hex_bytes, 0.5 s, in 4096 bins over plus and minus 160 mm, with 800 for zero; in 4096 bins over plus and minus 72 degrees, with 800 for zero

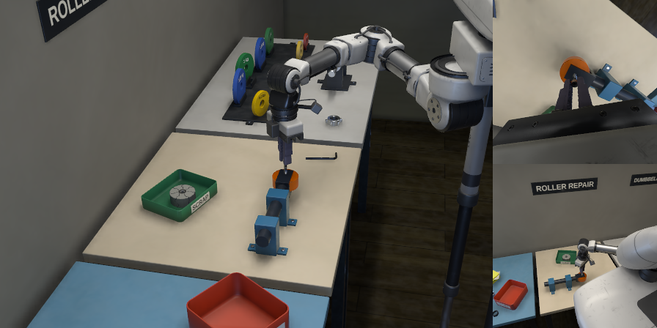R 62 851 1433, 0 100 -2, 44 -1 -90, 11. Base. Camera 984, -2 52 86, 100 5 0

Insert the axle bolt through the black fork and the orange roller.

7FF7FE8F5800800800FFF800800800
